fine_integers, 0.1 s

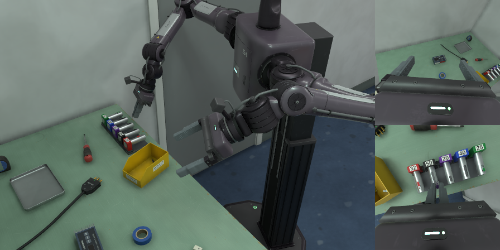R 501 -258 124, 42 8 -90, 20 -98 1, 7. L 430 418 447, 85 -16 -50, -13 -99 9, 110. Base. Camera 547 1085 1021, -16 -79 -59, -98 21 -2
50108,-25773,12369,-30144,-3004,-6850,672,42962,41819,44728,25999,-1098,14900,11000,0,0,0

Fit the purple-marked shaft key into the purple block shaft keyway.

50134,-29344,10241,-29957,-4979,-5561,0,42989,41867,44712,26000,-1093,14906,11000,1,1,-1
